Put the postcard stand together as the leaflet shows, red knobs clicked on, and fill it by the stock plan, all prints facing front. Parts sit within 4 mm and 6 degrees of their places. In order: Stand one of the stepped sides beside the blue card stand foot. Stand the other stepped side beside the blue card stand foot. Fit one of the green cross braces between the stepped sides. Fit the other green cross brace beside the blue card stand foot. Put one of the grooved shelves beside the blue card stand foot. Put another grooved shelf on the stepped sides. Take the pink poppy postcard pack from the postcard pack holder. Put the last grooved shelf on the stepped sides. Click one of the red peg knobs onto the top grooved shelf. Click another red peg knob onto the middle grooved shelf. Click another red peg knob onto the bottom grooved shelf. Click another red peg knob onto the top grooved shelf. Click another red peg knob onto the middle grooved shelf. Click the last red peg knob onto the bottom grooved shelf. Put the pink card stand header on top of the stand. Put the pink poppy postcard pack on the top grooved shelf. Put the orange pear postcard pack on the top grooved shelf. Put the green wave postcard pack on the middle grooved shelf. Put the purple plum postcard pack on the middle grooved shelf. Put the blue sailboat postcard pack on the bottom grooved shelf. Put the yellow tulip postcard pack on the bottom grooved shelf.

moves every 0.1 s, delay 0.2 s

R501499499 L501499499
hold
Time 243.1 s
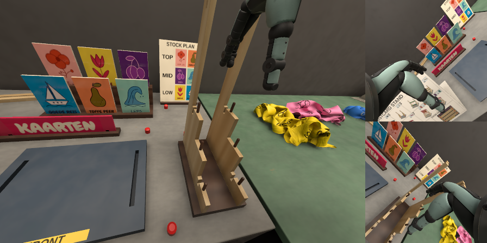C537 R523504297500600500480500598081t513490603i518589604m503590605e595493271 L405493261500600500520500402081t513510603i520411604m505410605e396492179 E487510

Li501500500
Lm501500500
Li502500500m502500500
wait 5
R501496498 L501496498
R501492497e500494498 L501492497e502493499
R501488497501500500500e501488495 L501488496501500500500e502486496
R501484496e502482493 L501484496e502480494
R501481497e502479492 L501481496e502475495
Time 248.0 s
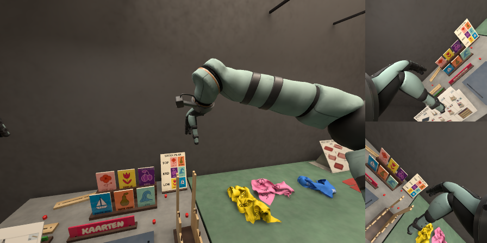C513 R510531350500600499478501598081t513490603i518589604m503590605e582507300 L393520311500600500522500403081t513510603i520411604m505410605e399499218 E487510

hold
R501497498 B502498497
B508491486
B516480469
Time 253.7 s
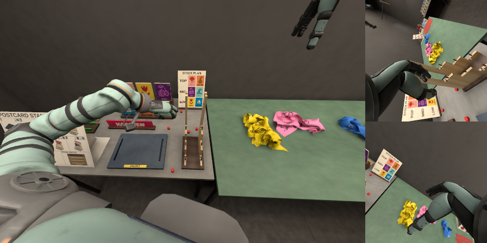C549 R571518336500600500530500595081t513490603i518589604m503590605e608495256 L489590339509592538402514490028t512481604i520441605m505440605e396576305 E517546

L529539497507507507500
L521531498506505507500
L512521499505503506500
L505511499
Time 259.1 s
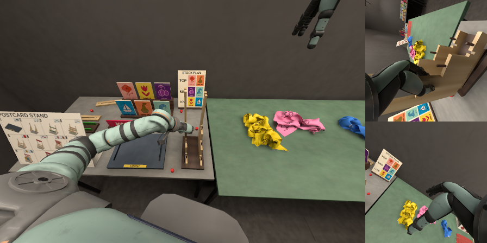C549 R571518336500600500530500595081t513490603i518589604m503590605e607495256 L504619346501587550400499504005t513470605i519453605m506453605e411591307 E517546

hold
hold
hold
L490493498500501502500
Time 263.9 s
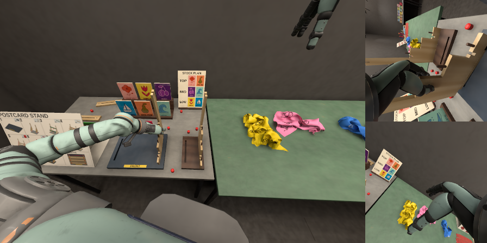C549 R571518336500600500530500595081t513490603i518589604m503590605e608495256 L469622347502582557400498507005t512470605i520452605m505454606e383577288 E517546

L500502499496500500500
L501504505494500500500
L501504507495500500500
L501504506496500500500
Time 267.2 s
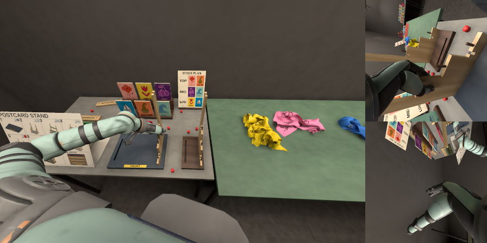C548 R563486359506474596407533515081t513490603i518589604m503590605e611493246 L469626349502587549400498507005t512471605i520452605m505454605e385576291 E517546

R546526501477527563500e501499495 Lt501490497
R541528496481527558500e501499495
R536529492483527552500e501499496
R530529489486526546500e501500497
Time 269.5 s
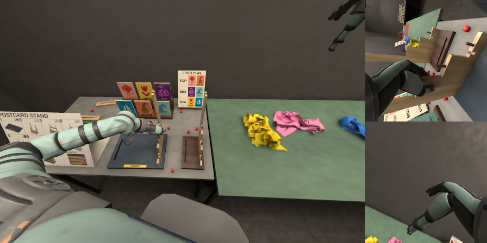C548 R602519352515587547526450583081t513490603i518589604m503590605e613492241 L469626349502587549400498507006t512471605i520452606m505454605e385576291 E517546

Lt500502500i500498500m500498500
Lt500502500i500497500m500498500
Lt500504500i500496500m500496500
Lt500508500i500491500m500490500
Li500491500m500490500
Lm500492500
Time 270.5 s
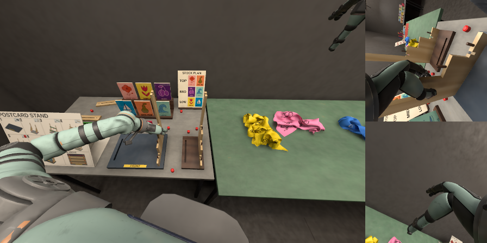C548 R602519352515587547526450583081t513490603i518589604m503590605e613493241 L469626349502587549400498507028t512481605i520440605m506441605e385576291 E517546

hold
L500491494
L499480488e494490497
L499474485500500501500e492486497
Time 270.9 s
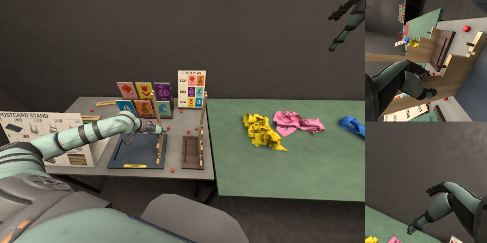C549 R602519352515587547526450583081t513490603i518589604m503590605e613492241 L469626348502587549400498507028t513481605i520440605m506440605e384575291 E517546

L499472483
L503468482
L508465482
L521467483
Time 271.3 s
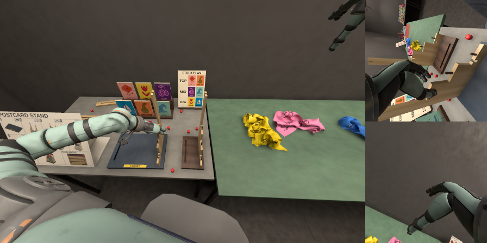C548 R602519352515587547526450583081t513490603i518589604m503590605e613492241 L468614342501587549400497507028t513481605i520440605m506440605e381567290 E517546

L535472486500499499500
L545480489
L550487492e544528540
L551493495e551528538
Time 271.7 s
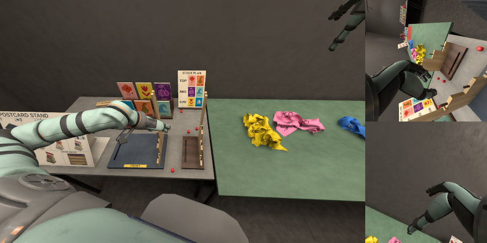C548 R602519352515587547526450583081t513490603i518589604m503590605e613493241 L480601336501587550400498506028t513481605i520440605m506440605e389569301 E517546

L552497496
L552501497501499499500
L550506499
L545514503
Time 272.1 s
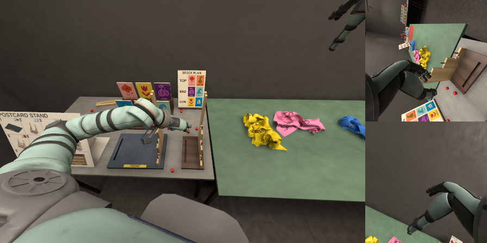C549 R602519352515587547526451583081t513490603i518589604m503590605e613492240 L503599333501587550400498506028t513481605i520440605m505440605e412580316 E517546

L538523507500500499500
L524525508
L510523507
L502515505
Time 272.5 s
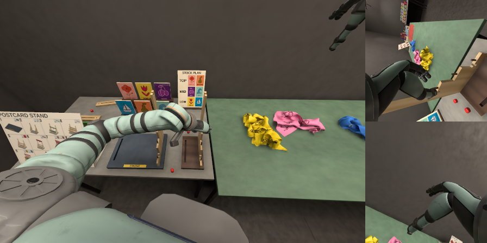C549 R602519351515587547526450583081t513490603i518589604m503590605e613492240 L521607336501587550400498505028t513481605i520440605m505440605e428587318 E517546

hold
hold
hold
hold
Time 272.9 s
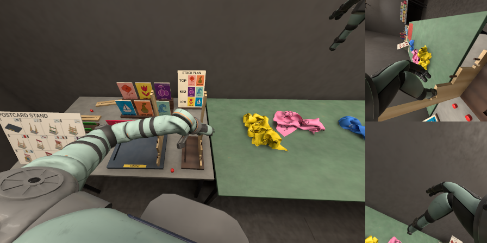C549 R602519351515587547526450583081t513490603i518589604m503590605e613492240 L523613337501587550400499505028t513481605i520440605m505440605e429589317 E517546

hold
hold
L498499500
hold
hold
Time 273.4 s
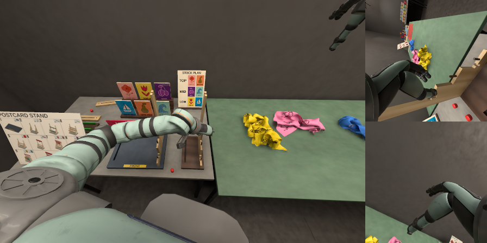C549 R602519351515587547526450583081t513490603i518589604m503590605e613492240 L523613337502587550400499505028t513481605i520440605m505440605e428589317 E517546

L499507505500499499500
L499516510
L499520512
L499519512
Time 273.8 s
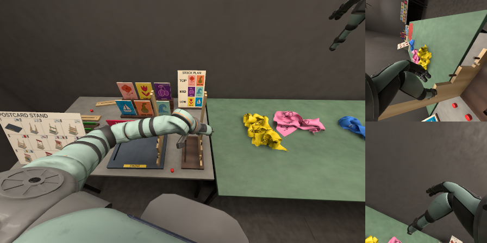C549 R602519351515587547526450583081t513490603i518589604m503590605e613492240 L523616340502587550400500504028t513481605i520440605m505440605e428591316 E517546

L499518510
L499515508
L500508505
hold
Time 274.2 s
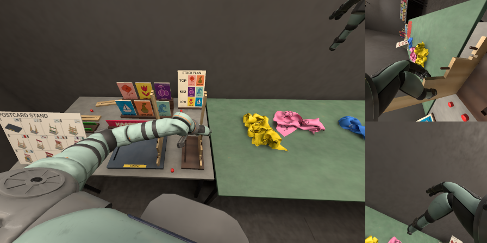C549 R602519351515587547526450583081t513490603i518589604m503590605e613492240 L523625345502587550400500504028t513481605i520440605m505440605e428593314 E517546

hold
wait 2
L499499499t500495500i500504500m500503500
Lt500493500i500506500m500505500
Lm500505500
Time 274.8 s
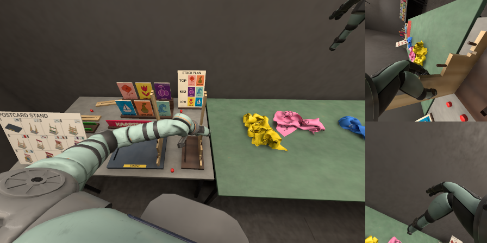C549 R602519351515587547526450583081t513490603i518589604m503590605e613492240 L523626346502587550400500504028t513481605i520440605m505440605e428593314 E517546

Lt500495500i500506500m500506500
Lt500495500i500506500m500506500
Lt500495500i500506500m500506500
Lt500495500i499506500m500506500
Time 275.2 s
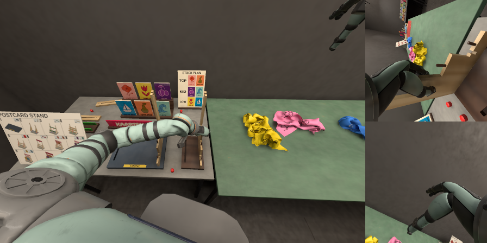C549 R602519351515587547526450583081t513490603i518589604m503590605e613492240 L523626346502587550400500504014t513474605i521447606m505447606e428593314 E517546

Lt500495500i499506500m500506500
Lt500499499i499501499m500504499
Lt500494498i499503499m500502499
Lt501489496i499504498m499503498
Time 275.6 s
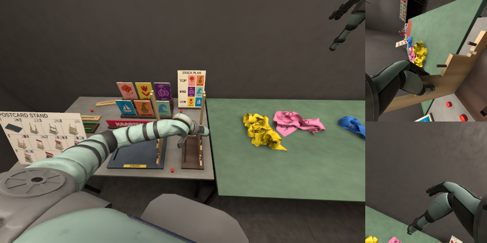C549 R602519351515587547526450583081t513490603i518589604m503590605e613492240 L523626346502587550400500504006t513471606i520452606m506452606e428593314 E517546

Lt501487496i499505498m499503498
L499497499i499506498m499505497
L499493499
L500488499
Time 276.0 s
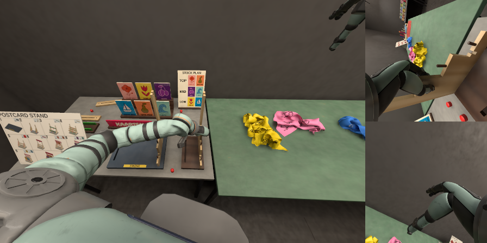C549 R602519351515587547526450583081t513490603i518589604m503590605e613492240 L523626346502587550400500504005t513470605i520452606m505452606e428593314 E517546

L500483499
L499480499
L499480499e502494504
L499482499
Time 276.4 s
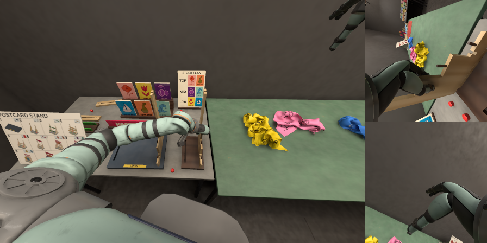C549 R602519351515587547526450583081t513490603i518589604m503590605e613492240 L523621345502587550400500504005t513470605i520452606m505453605e428590316 E517546

L500489498
L500495498
hold
hold
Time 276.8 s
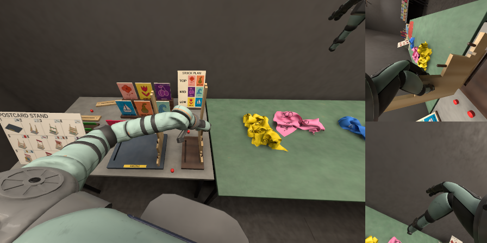C549 R602519351515587547526450583081t513490603i518589604m503590605e613493240 L523616345502587550400500504005t513470605i520452606m505453605e428589317 E517546

hold
L499484499t500489497
L499469499
L499458499
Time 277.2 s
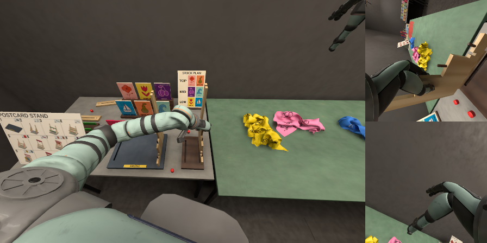C549 R602519351515587547526450583081t513490603i518589604m503590605e613492240 L523615345502587550400500504005t513470605i520452606m505453605e428588318 E517546

L499450499
L499448499
L500448499
L500448498
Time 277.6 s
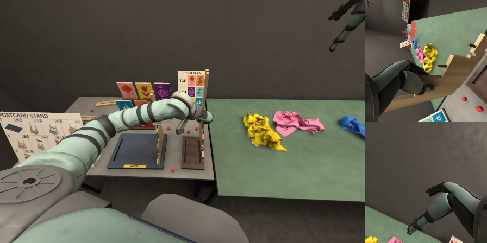C549 R602519351515587547526450583081t513490603i518589604m503590605e613492240 L523596345502587550400500504005t513470605i520453606m505453605e430576325 E517546

L499447499e508466512
L499449499
L499456499t500489496m500504498
L499481499
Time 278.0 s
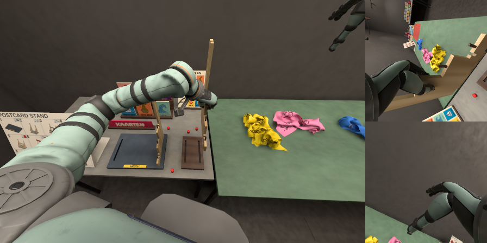C549 R602519351515587547526450583081t513490603i518589604m503590605e613492240 L523573345502587550400500504005t513470605i520453606m505453605e433560330 E517546

L499504499
L499508499
hold
L499499499
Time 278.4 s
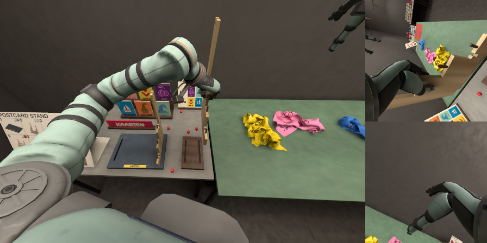C548 R602519351515587547526450583081t513490603i518589604m503590605e613493240 L523568345502587550400500504005t512469605i520452606m505452605e433558331 E517546

hold
hold
B499503498
B496508495
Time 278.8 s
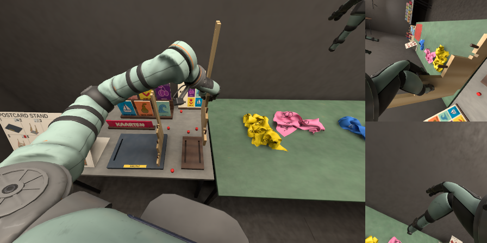C549 R602519351515587547526450583081t513490603i518589604m503590605e613492240 L523568345502587550400500504005t512469605i520452606m505452605e433558331 E517546

B492515492
L495498498500500500500 B489522489
B487527486
B484533483
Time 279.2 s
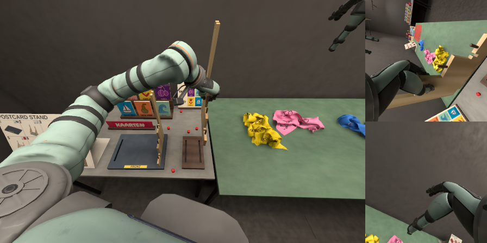C549 R602520351515587547527451583081t513490603i518589604m503590605e609492239 L522568345501587550400499504005t512469605i520452606m505452605e429558330 E517546

B482538481
B480543478
B477548476
B475551474
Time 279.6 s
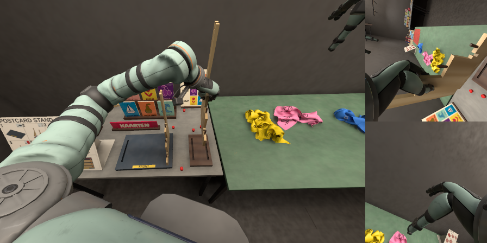C548 R602519351515587547526450583081t513490603i518589604m503590605e610492239 L523568345502587550400499504005t512469605i520452606m505452605e430558331 E517546

B474555472
B473558470
B472560469
B471562468
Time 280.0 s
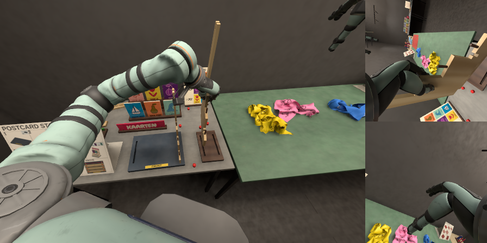C548 R602519351515587547526450583081t513490603i518589604m503590605e609492238 L523568345501587550400499504005t512469605i520452606m505452605e430558331 E517546

B471564467
B471564467
B471564468
B470563468
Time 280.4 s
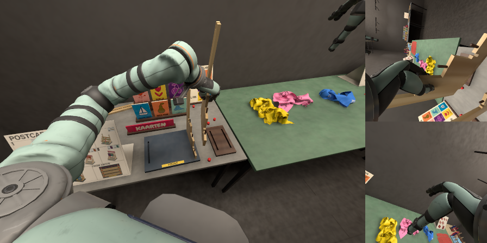C548 R602519352515587547526450583081t513490603i518589604m503590605e609493239 L523568346502587550400499504005t512469605i520452606m505452605e430558332 E517546

B471562468
B472560469
B473557471
B474554472
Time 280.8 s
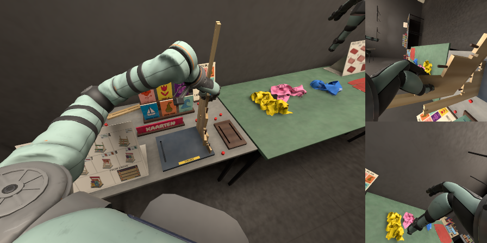C548 R602519352515587547526450583081t513490603i518589604m503590605e610493239 L523568346502587550400500504005t512469605i520452606m505452605e431558332 E517546

B476551474
B479546476
B481541479
B482537481
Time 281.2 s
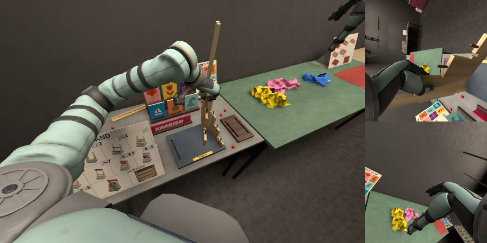C548 R602519352515587547526450583081t513490603i518589604m503590605e611493240 L523568346502587550400500504005t512469605i520452606m505452605e432558332 E517546

B485532484
B488526487
B490519490
B493513493
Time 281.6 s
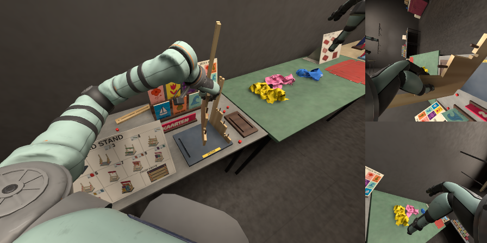C548 R602519352515587547526450583081t513490603i518589604m503590605e613493240 L523568346502587550400500504005t512469605i520452606m505452605e433558331 E517546

B497507496
hold
hold
hold
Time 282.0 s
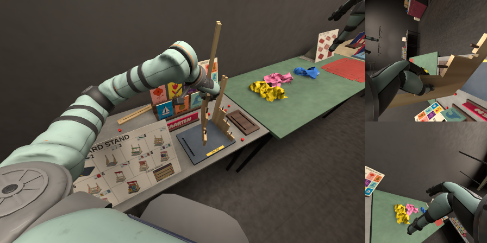C548 R603519352515587547526450583081t513490603i518589604m503590605e614493241 L523568346502587550400500504005t512469605i520452606m505452605e434558331 E517546

hold
hold
hold
hold
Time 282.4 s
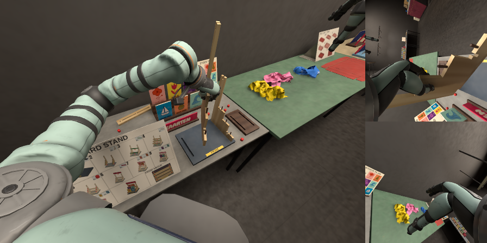C549 R602519351515587547526451583081t513490603i518589604m503590605e613492240 L523568345501587550400499504005t512469605i520452606m505452605e432558331 E517546

hold
hold
L500493499499495501500
L498490498497489502500
